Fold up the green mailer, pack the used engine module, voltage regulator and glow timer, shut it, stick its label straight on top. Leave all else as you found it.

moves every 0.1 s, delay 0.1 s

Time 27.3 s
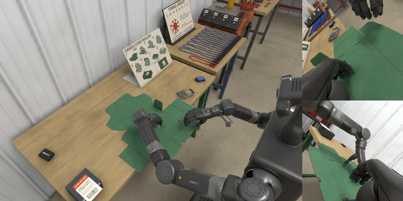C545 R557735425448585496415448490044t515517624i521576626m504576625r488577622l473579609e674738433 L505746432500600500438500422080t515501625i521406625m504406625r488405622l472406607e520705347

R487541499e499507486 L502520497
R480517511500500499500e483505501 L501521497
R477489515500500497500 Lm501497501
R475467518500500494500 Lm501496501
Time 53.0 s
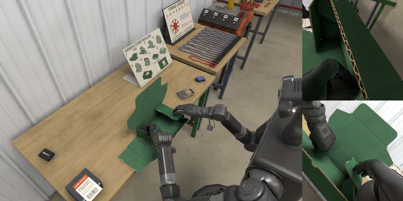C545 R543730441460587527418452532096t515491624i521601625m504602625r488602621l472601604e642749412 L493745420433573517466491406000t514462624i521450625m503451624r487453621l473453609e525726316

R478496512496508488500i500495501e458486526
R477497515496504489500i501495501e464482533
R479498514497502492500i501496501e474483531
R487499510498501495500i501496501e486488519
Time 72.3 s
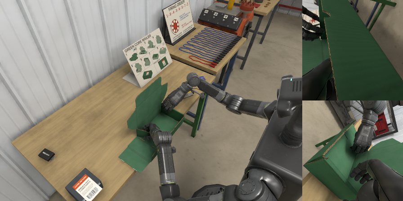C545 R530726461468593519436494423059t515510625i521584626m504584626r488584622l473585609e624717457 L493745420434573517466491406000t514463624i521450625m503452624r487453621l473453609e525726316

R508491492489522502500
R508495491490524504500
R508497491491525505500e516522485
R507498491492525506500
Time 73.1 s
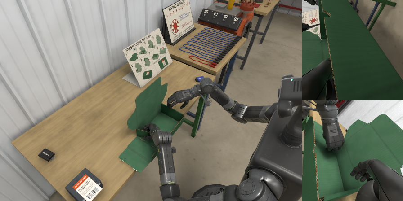C545 R537721454467593514406470483062t515508624i521585626m504585626r488586622l473588610e635732446 L493745420434573517466491406000t514463624i521450625m503452624r487453621l473453609e525726316

R507499491491524505500
R507499491491524505500
R507499491492525505500
R507499491493525505500
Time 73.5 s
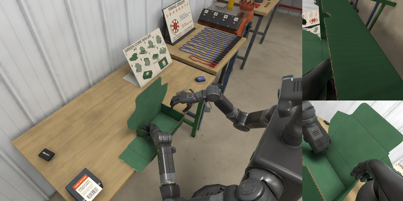C545 R541720450465592515411462525062t515508624i521585626m504585626r488586622l473588610e635739435 L493745420434573517466491406000t514462624i521450625m503452624r487453621l473453609e525726316

R507501491493524506500e496513473
R506507492494522507500e504511479
R505513493496519507500e513510483
R501520497499511506500e519508486
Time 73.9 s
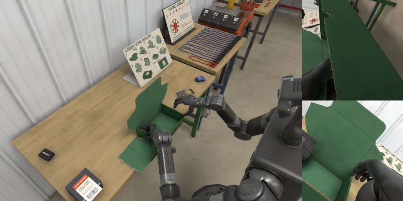C545 R543722447461591518425458552062t515508624i521585626m504585626r488586622l473588610e637744426 L493745420434573517466491406000t514462624i521450625m503452624r487453621l473453609e525726316

R498524501501504504500
R492518506500500500500
R489508508499499498500e495495511
R490501507498500498500e492494514
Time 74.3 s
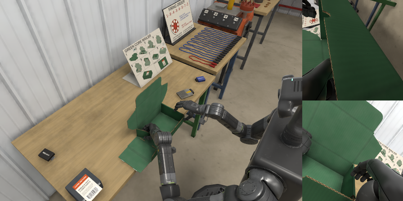C545 R542729448459589520431455557063t515507624i521585626m504585626r488586622l473588610e640745425 L493745420433573517466491406000t514462624i521450625m503451624r487453621l473453609e525726316

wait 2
Rt501504500
hold
R498502500t501505500
R498504500
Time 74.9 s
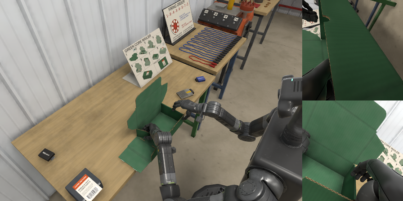C545 R541729449460590519430457557064t514506624i521585626m504585626r488586622l473588610e639744426 L493745420434573517466491406000t514462624i521450625m503451624r487453621l473453609e525726316

R498506500
R498508500t501505500
R498510501
R498513501500500499500
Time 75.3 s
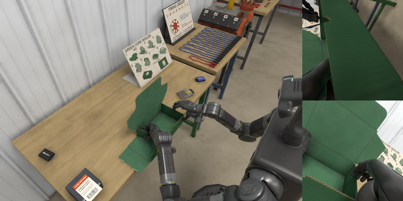C545 R541730448459589519431456557063t515508624i521585626m504586625r488586622l473588610e641744426 L493745420433573517466491406000t514462624i521450625m503451624r487453621l473453609e525726316

Rt502504500
hold
Rt501504501
Rm500497501
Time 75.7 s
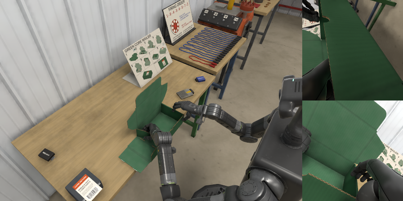C545 R541731448458589521431455557063t515508625i521585626m504587624r488586622l473588610e641745425 L493745419433573517466491406000t514462624i521450625m503451624r487453621l473453609e525726316

L499512499
R498508501t501503500m500499501r500498500 L499509499
R498505500t500507500i500498500m500498501r500496500l500496500 L499505499
R499502499t500508500 L499501499
R500501499 L499498500
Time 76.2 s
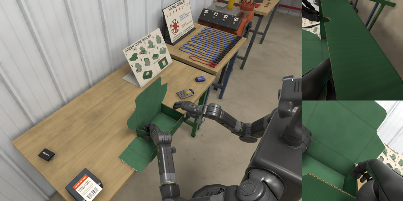C545 R541731448459589520431456557062t515509625i521584626m504588625r488582622l473584610e641745425 L493745419434573517466491406000t515462624i521450625m503451624r487453621l473453609e524726317

R500503499i500499500l500499499 L499498500
R500506499m500495500r500499500
R500510499t501506499i500498499l500499500 L500500499
R500512499r500499500
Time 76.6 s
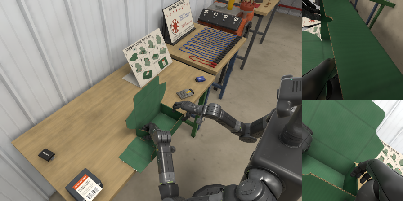C545 R541731448459589520431455557059t515513625i521583626m504590625r488581622l473583609e642745425 L492744419434574516466490406000t515462624i521450625m503451625r487452621l473453609e524725317

R499512500t501503500r500499500l500499500
Rt500501500i500501500 Li498517492m502507496r501504498
Rt501500500i500502501m500493501
Rt501500500
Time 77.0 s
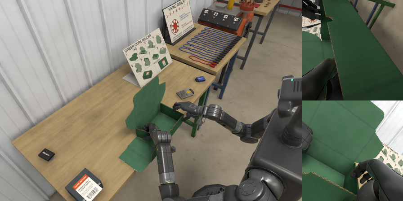C545 R541731448458588521431454556060t515512624i521583625m504591624r488581622l473582609e642745424 L492744419434574516466490406000t515462624i522450625m505451625r487452621l473453609e524725317

R499510500t500499500i500501500
R500508500t500497500i500502500m500495501r500503500l499503500
R500505500t500493500i500506500m500498501r500508500l499508500
R500503500t500491500i500508500m500500501r500511500l500510499
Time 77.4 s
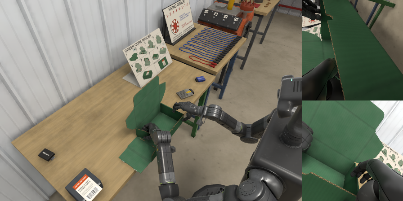C545 R541731447459589521431455556066t515509624i521586626m504592624r488584622l472587609e642745424 L492744419434574516466490406000t515462624i522450625m505451625r487453621l473453609e524725317

R500500499t500492500r500509500l501505499
R501498499l500503499
R501497499l500502499
R501500499
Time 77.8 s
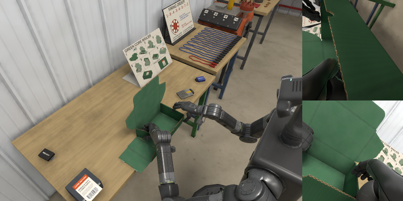C545 R541730447460590519430457557077t515501624i521592625m503593625r488593622l473593608e641745425 L492744419434574516466490406000t515462624i522450625m505451625r487453621l473453609e524725317

R501505499
R500509499t500501500m501499501
R500511500m501498501
R500511500m501497501
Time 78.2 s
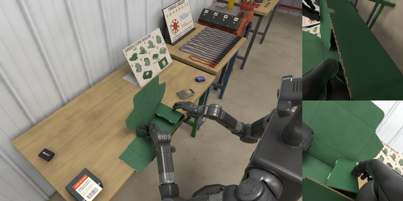C545 R542731447459589520431455557078t515501624i521592625m504595624r488593622l473591608e642745424 L492744419434574516466490406000t515462624i522450625m505451625r487453621l473453609e524725317

Rm500495502
Rm500494502
Rm500493502
R498508501498499496500t500497500i500504500m500496502r500503500l499506498 L500502501
R497506498499497491500t500491500i500509500m500502502r500509500l499510496 L500506501
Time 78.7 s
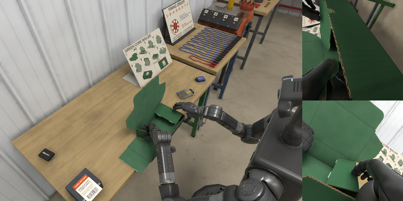C545 R542731447458588521431454556078t515501624i521592625m504596625r488593622l473591608e643745424 L492744419434574516466490406000t515462624i522450625m505451625r487453621l473453609e524725317

R495503495501495485500t500491500i500509500m500505502r500509500l499510496 L500511500
R493503492502494481500m501505502 L500511500
R492502492503493480500m501501501
R494501494502489482500
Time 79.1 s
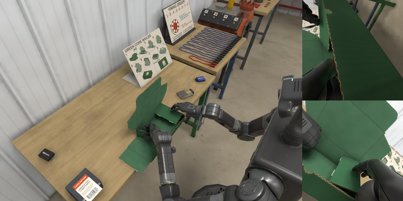C545 R541732444474594523420466550096t515492624i521602625m504604626r487602622l472601604e633742429 L493745419434573517466491406000t515463624i522450625m505451624r488454620l473453609e524726316

R496501497500485485500
R498501504496481491500m500498500
R499500509492479496500m500497500
R501499511490477499500m500498499
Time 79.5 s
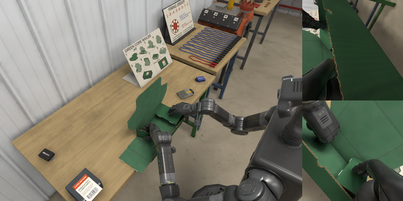C545 R540732444486598516405482527096t515492624i521602625m504603626r488603622l472602604e631737436 L493745419434573517466491406000t515463624i522450625m505451624r488454620l473453609e524726316

R501499512490476499500m500498499
R501500512493476499500
R500500512495476499500m500501500
R499500511497475500500
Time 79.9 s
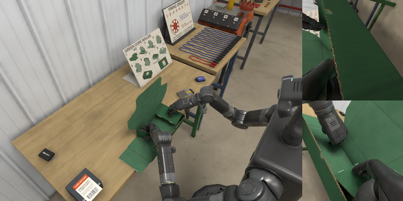C545 R541732448485599501401486494095t515492624i521602625m504601625r488603622l472602604e634732445 L493745420434573517466491406000t515463624i522450625m505452624r488454620l473453609e524726316

R498499511498475500500t500503500m500497500r500498500l500501500
R497499509499476500500t500508500i500494500m500491500r500492500l500497502
R494499508500477500500t500512500i500490500m500489500r500489500l500492504
R491500506500477500500t500511500i500490499m500488500r500489500l500490504
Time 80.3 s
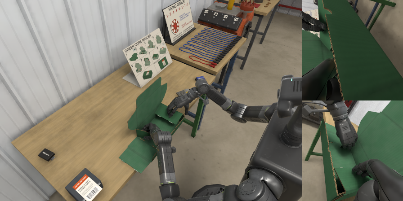C545 R539732451487599494409485461080t515500625i521595626m504595625r488595622l472599605e631726451 L493745420434573517466491406000t515463624i522450625m505452624r488454620l473453609e524726316

R488500506499477501500t500510500i500491499m500498500r500489500l500490504
R487500506499477501500t500505500i500496500m500504500r500496500l500491502
R487499506499477501500t500504500i500494500r500496500
R487499506500477501500t501509500m500494500r500497500
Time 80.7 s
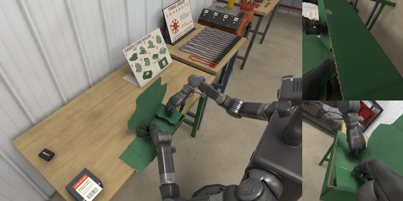C545 R535732453488599489424484437067t515509625i521587625m504593626r488587622l472587609e621718454 L493745420434573517466491406000t515463624i522450625m505452624r488454620l473453609e524726316

R488499504500479501500t500501500i500498500m500498500r500498500
R492499503500487501500t500499500i500499500m500495500r500499500
Rm500495500
Rm500495500
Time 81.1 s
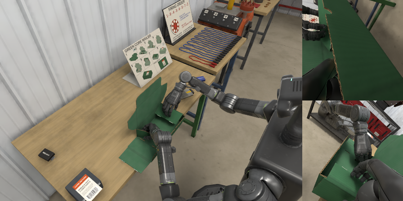C545 R531732455490598486442483420061t515511625i521584625m504589626r488584622l472586609e613712454 L493745420434573517466491406000t515463624i522450625m505452624r488454620l473453609e524726316

R500500500500500500500t500501500i500499500m500499500
R500500500t500500499m500498500
R499501500t500502500i500497500m500497500r500497500l500497500 Lt503465482i497520490m500507496
R498506499503500498500t500507500i500492500m500491500r500492500l500491500 Lt504461477i497522488m500509494r501503499
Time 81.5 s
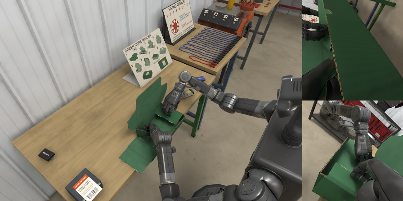C545 R531732455490598486442483420057t515511624i521582625m504584626r488584622l472585609e613712454 L493745420434573517466491406000t515463624i522450625m505452624r488454620l473453609e524726316

R496513499507500495500t500512500i500488500m500488500r500488500l500488500 L499508499t505460477i497523488
R494515501510500493500t500511500i500501500m500491500r500488500l500490500 L499504499
R493515504512500493500t500501500i500500499m500501500r500497500l500499500 L499499498i497524487m499510494r501504498
R492517508511501495500t500503499i500500499m499501499 L499499499
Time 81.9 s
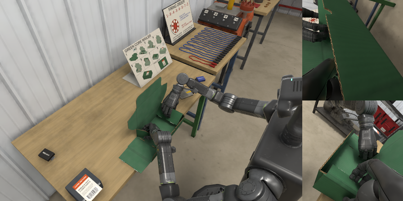C545 R529736455496600498442496419045t516518625i521578625m505578626r488573622l472573609e611710454 L493745419434574516466490406000t515462624i521449626m506451624r488454621l473453609e524726317

R493520510509501496500i500497500
R496520510506501496500 Lm501509495
R499520509505501496500m500497500r500498499
R500522510504501496500r500498499
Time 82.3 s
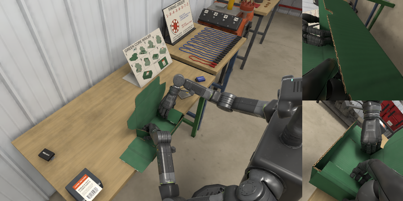C545 R526739457498600506442504418051t516515624i521580625m504582625r488577621l472576609e608708453 L492744419434574516466490407000t515462624i522450626m505451624r488453621l473453609e524725317

R500523511504502495500r500499500
R502521510r499500500 Lm500511494
R503520510504502495500
Lm501510494
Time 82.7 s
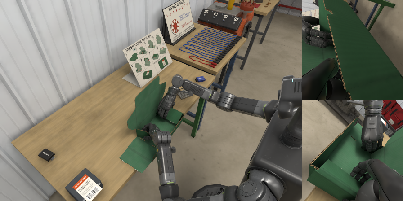C545 R525740458499600508442506418053t516514624i521583625m505582624r488579621l472576609e607708452 L492744419434574517466490407000t515462624i522450626m502451624r488452621l473453609e524725317

R505518510503502495500r499500501 Lm502507496
hold
Lm500510494r501506497
R506518509 Lm501509495
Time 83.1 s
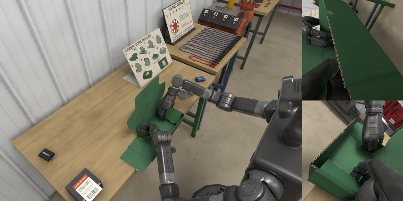C545 R525740458499600508442506418053t516515624i521583625m505582624r488580620l472576609e607708453 L493744419435574517466490407000t515462624i522450626m502451624r488452621l473453609e524726317

hold
R507517511497502499500 Lm502507496
R508517512492502502500
R509516513489501504500
R508510509488500506500
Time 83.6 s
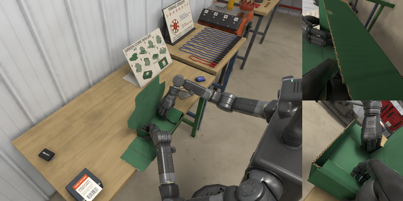C545 R526743460494600500442497419052t515515624i521582626m504583625r487585621l472576609e609710453 L493744419435574517465490407000t515462624i522450625m503450624r488452622l473452609e524726317

R507504508488500507500t501508500r501495500l500499500 Lt505461478i497523488m502509496r501508496
R507503507489501507500
R505502504497501501500t501510499i500491499m500495499
R503502502505501495500t501512499i500490499 Lm501510494r503510495l502501499
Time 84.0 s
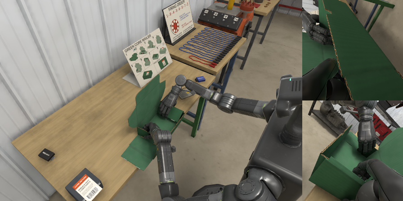C545 R527744462485598486444479420052t515515624i521582626m504582626r487586622l472578609e611712453 L493744420435574517465490407000t514462624i521451625m504450625r487451622l472452609e524725317

R502502500510501491500
R502503500511501491500t501513498i500490499m500495499
R502502500507501494500t501515497i499490499m500496499 Li498521489m503508496r501508496l501501500
R502502501503501497500t501516497i499490499m500497499r500494500l501496500
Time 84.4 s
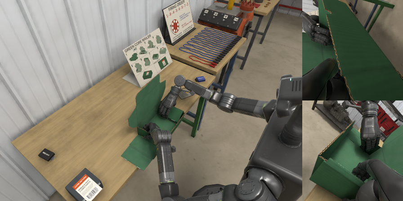C545 R527744462493600499442495418046t515517624i521579625m504577625r488585622l472579609e610710453 L493744420435574517465490407000t514462624i521451625m502450625r489450622l473451609e524725317

Rt501517497i499490499m500497500
Rt501519496i500489499r500494499l500495501 Lm501511494r501508495l500501499
Rt501515498i500492500m500498500r500496500l500496501
R501501501500500498500t500505500i500498500m500500499r500499500l500499500
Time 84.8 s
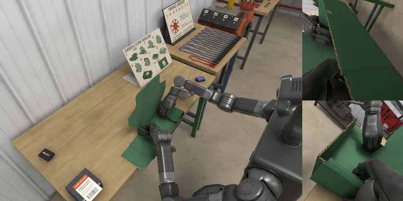C545 R527745462494600500442496418044t515517624i521578625m504576625r487585622l472579609e610710453 L493744420435574517465490407000t514462624i521451625m507450625r488450621l473451609e524725317

R499500501501499497500t500499500i500501500m500502500r500501500l500501500 Lm498513493r501507496
R498500500502499497500t500499500i500501500m500502500r500502500l500501500
R498499500502498497500t500498500i500502500m500503500r500502500l500501500
R499496499t500498500i500502500m500503500r500503500l500502500 Lm500511494r500506497l501501500
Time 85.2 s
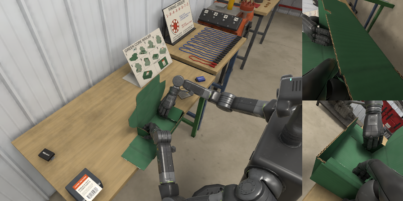C545 R526744462496600502444499417049t515515625i521580625m504578625r487587622l472582609e607708453 L493744420435574517465490407000t514462624i521451625m505450625r489450621l473451608e524725317

R498493498t500494500i500506500m500506500r500506500l500506500
R499491497t500492500i500508500m500507501r500507500l500509499 Lm501510495
R500490497i500508500m500506501r500504500l501506500 Lm503507496r501507497
R501489498499500500500r500499500l501500501
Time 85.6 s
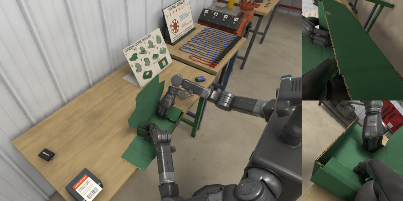C545 R526742462497600502445500417063t515509625i521588625m504585625r487593622l472590608e606707453 L493744420435574516466490407000t514462624i521451625m503450625r488451621l474452609e524725317

R501488498498500501500l500499501 Lm501510494
R501487499497500501500m500501500r500497500
R502487500497500501500i500499500r501496500
R503488501494500502500i500498500r501495500
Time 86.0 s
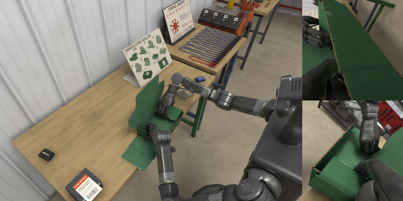C545 R526738461497600499445497417068t515506625i521592625m504587626r487594622l473591609e606705453 L492744420435574516466490407000t514462624i521451625m505450624r487450621l474452609e524725317

R504490501492500503500t500501500i500499500r501498500l500498500
R503493501t500509500i500496501m500498500l500496500
Rt501518499i500492500m500496499r500498500l500497500
Rt501523498i500489500m500494499r500497500
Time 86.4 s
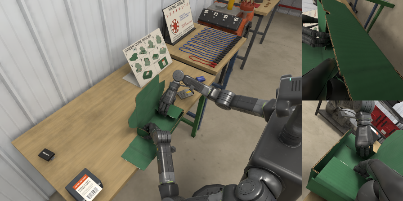C545 R526735461494599492445490417069t515506625i521591626m504587626r487595621l473588609e606705454 L493744420435574516465490407000t514462624i521451625m505450624r487451621l474452609e524726317

Rt501523498r500496500l499500499
R501498500499501500500t500519499i500492501l499499499
Rt500516499i500494501m500496500r500497500l499499499 Lt507461478m500511494r502508496l499500500
Rt500511500i500496501m500497500l499499499
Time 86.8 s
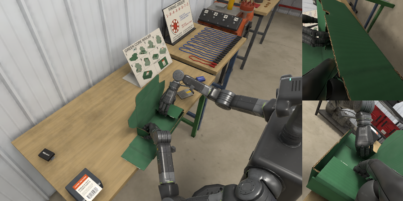C545 R526735461494600492445490417066t515507625i521590626m504586625r487594621l473588610e606705454 L493744420435574516465490407000t514462624i521451625m504450624r488451621l473452609e524726317

Rt500506500i500497500m500498500r500499500l499501500
R500499499t500501500i500499500m500499500r500499500l500501500 Lm501509496r501507496l500501500
R499499498499500501500t501500500i500501500m500501500r500501500
Rt500499500m500502500r500502500l500501500
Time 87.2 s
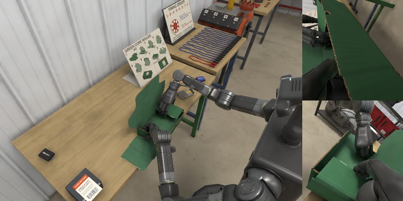C545 R526735460494599491445489417069t515505624i521591626m504587626r487595621l473589609e606705454 L493744420435574516465490407000t514462624i521451625m502450625r488451621l473452609e524726317

R499499498t500499500i500502500m500503500r500503500 Lm502507496r501506497
R499499497499500500500t500498500i500502500m500503500r500503500l500502499
R499497498497500502500t500493500i500507500m500508500r500506500l499508497
R500494499493500504500t500492500i500505500r500504500l499510496 Lm502508496r500505497
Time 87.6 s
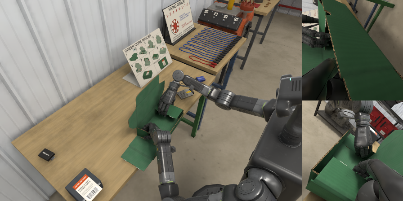C545 R525734460493599489445487417078t515501624i522595626m504592626r487599621l473590609e606705453 L492744420435574516466490407000t514462624i521450625m503450625r489451620l473452609e524725317

R501491500491500506500t500494500i500501500r501500500
R502490501490500507500t500497500r501497500l500503499 Lm502509495
R502490501489500508500r500496500
R503489502486500510500t500501500 Lm500511494r502506497
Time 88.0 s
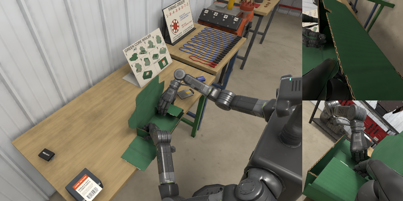C545 R525731460485596477447473420088t515494624i521596626m504596626r488599621l473598606e607706454 L492744420435574516466490407000t515462624i521450625m506450625r487451620l473452609e524726317

R503490502487500509500t500501500i500497499m500496499r500495500l500496502 Lm499513492
R503493502492500505500i500491499m500490499r500491500l500491503
R502497501i500489500m500488500r500487500l500491503 Lm500511493r500504498
R502498501t500506501i500500501m500501500r500495500l500497501
